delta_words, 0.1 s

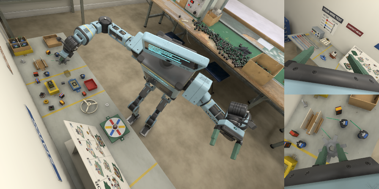R -406 891 883, -47 87 13, 25 -1 97, 30. L 503 580 184, -43 32 -84, -90 -22 38, 110. Base. Camera 968, 19 79 58, 97 -23 0

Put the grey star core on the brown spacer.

R right 5 up 7 near 5 ccw 1 close 30 L right 0 B500500500
